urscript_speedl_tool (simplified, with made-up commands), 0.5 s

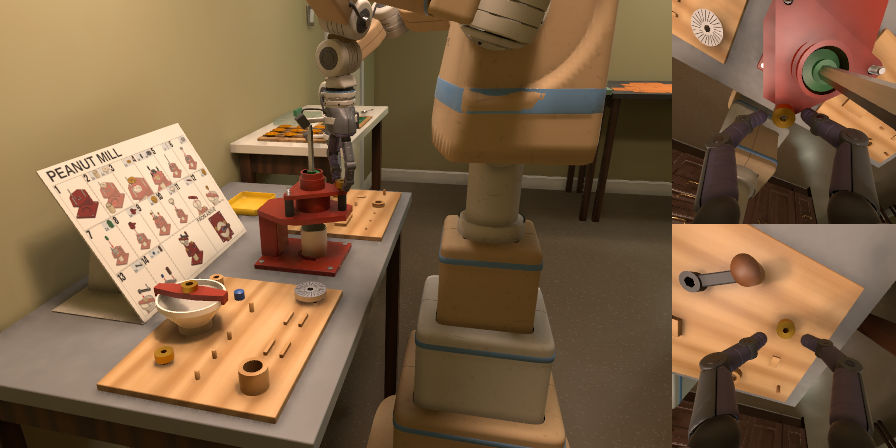R -9 412 1380, -1 100 0, -12 0 99, 39, tips 0 -28 146, 0 28 147. L 4 296 984, 0 100 0, -33 0 94, 39, tips 0 28 146, 0 -28 147. Base. Camera 478, -1 37 93, 100 2 0

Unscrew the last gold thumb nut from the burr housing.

right: speedl(in_tool([0.000, 0.000, 0.000, 0.00, 0.00, 0.00]), a=5)
right: rq_move(175)
right: set_thumb([0.000, 0.000, 0.000])
right: set_index([0.000, 0.000, 0.000])
left: speedl(in_tool([0.000, 0.001, -0.001, 0.00, 0.00, -0.24]), a=5)
left: rq_move(234)
left: set_thumb([0.000, -0.021, 0.000])
left: set_index([0.000, 0.020, 0.000])
set_base([0.000, 0.000, 0.000])
